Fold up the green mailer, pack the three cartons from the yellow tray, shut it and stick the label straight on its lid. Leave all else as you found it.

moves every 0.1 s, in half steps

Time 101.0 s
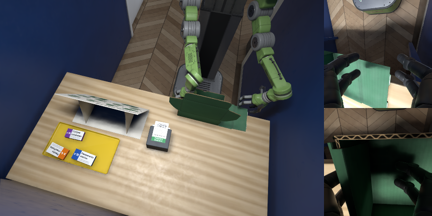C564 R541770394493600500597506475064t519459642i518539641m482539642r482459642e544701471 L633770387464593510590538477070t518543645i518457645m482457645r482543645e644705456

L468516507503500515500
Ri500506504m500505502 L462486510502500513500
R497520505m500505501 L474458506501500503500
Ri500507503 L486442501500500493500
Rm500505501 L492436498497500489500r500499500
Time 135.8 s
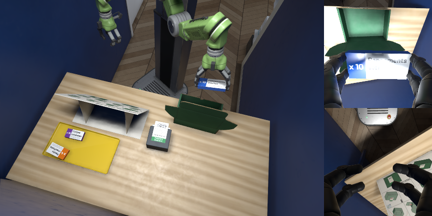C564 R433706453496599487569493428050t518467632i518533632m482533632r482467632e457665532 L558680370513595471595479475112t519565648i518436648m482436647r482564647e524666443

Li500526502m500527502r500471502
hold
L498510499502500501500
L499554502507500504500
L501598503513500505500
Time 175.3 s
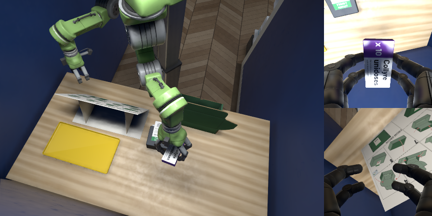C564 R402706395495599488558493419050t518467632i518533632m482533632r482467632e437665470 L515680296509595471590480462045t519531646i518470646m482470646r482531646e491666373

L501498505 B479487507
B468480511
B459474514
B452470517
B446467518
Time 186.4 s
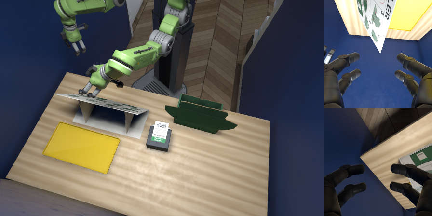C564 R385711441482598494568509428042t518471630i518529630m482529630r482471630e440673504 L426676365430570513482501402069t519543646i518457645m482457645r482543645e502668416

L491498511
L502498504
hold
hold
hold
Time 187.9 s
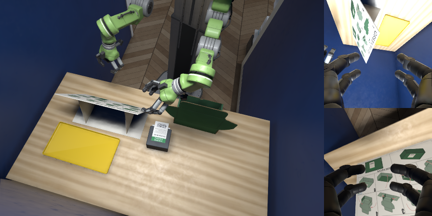C564 R441711410483598490582508444042t518471630i518529630m482529630r482471630e478673485 L496676344428570498503500400069t519543646i518457645m482457645r482543645e556669410

B463562552
B463562552
B463561551
B465559549
B467555547
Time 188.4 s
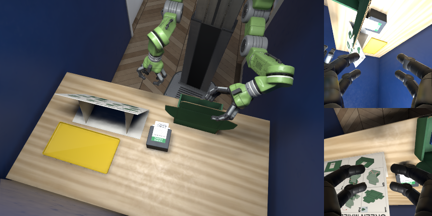C564 R490710394485598488590509458042t518471630i518529630m482529630r482471630e517673473 L555676338429569486519500402069t519543646i518457645m482457645r482543645e607669414

B470551543
R494500503 B474545538
B478539532
B482531526
B487523519
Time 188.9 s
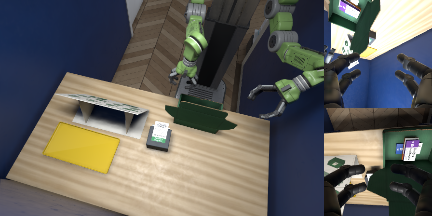C564 R531710387486598486595509471042t518471630i518529630m482529630r482471630e545673469 L603676341432569477532500405069t519543646i518457645m482457645r482543645e642669422

B492515512
hold
hold
hold
R497504501 L496502502 B500500500
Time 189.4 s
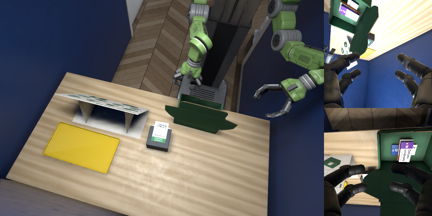C564 R533711386487598486596508472042t518471630i518529630m482529630r482471630e549673469 L606676341432570476534500406069t519543646i518457645m482457645r482543645e647669424

R502512504e501514498 L505512503e503514499
R507526504e500530500 L509528505e501530498
R505540503e500542500 L507542504e500542500
R502550501e500546500 L501552503e499548502
R497552501e500548500 L497552501e500548500
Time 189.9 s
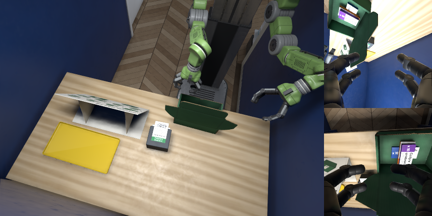C564 R535720387487598486596509472042t518471630i518529630m482529630r482471630e550680469 L608686341432569476534500406069t519543646i518457645m482457645r482543645e648677425

R496550502e500548500 L495548501e500548500
R496544502e501548498 L496544502e501546498
R500544504e501548498 L500544504e501546498
R501544503e499546497 L502544504e501546498
R502544501e499544497 L502542504e501546498
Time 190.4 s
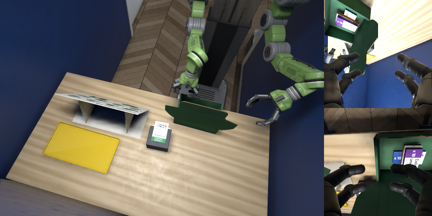C564 R534732387487598486596508472042t518471630i518529630m482529630r482471630e550693469 L607697341432569476534500406069t519543646i518457645m482457645r482543645e648690425

R502540501e499544497 L501540503e499544497
R499530502e500540496 L499530502e501538494
R499516502 L499516502
hold
hold
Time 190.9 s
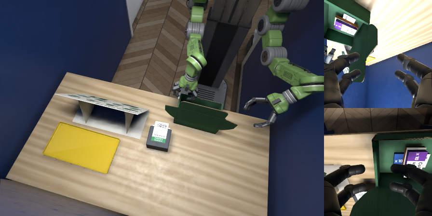C564 R534738386487598486596508472042t518471630i518529630m482529630r482471630e550700469 L607703341432569476534500406069t519543646i518457645m482457645r482543645e648697424

hold
hold
R498552508 L503546495
R496602511 L506592490
R496624511 L508616486
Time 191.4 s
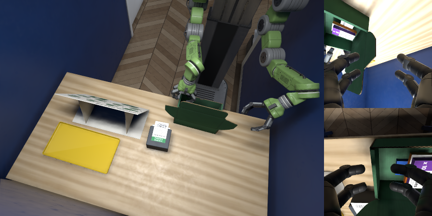C564 R534751388487598486596508472042t518471630i518529630m482529630r482471630e550704471 L608715340432569476533500406069t519543646i518457645m482457645r482543645e648701425

R498614503 L510612487
R501602503 L510612487
R501586503 L507604483499498502500
R500566504 L495568453496492511500
R499546502 L483526421491484520500
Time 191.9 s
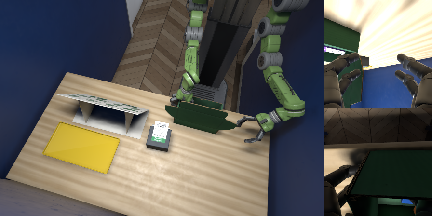C564 R534772387488598485596508472042t518471630i518529630m482528629r482471630e550711473 L608738331429565473536501407069t519543646i518457645m482457645r482543645e648708426

R500532504 L477502408491488516500
R499528506m500501502 L469500417494500510500
Rm500501503 L448498447495516513500
L434500482493526519500
Ri500501501m500502504 L443498518492526521500
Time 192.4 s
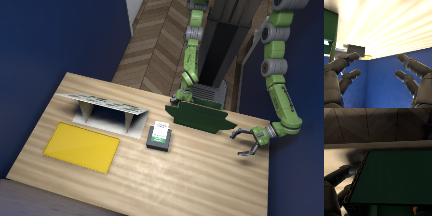C564 R534773387490598482596505472041t518471630i518529630m482528628r482471630e550712474 L597738318418553478527501404069t519543646i518457645m482457645r482543645e647703410

R498524508508502507500 L464498542493520517500
Ri500501502m500502505 L490498557497514510500
L504500560500510504500
L506500561499510502500
Rm500501504 L497500561499512502500
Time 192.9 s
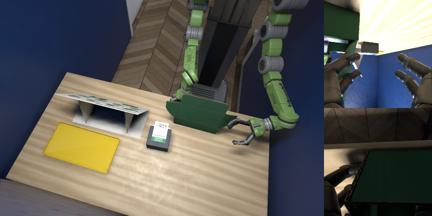C564 R534772387490598482596505472041t518471630i518529630m482529631r482471630e550712474 L595738333413547486516499401068t519543646i518459645m482458646r482543645e648708418

L486496556501516503500i500498500
L476494549502518504500
L468492539501520503500m500496500
L461494531501522503500m500495500
L453494521501524498500m500492500
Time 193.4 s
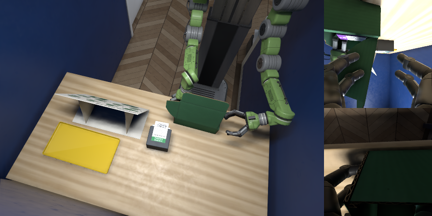C564 R534772387490598482596505472041t518471630i518528631m482528632r482471630e550712475 L589736344411545501499500400070t519543646i518457645m482464645r482543645e646709421

Ri500502501 L444496516500526493500m500489500
Rm500501502 L438496508496528491500m500489501
L440496500491528492500t500498496i500503496m500499496r500497496
L447494495482528494500t500495493i500505493m500507493r500495493
L458496497479524497500i500505493m500505497r500495493
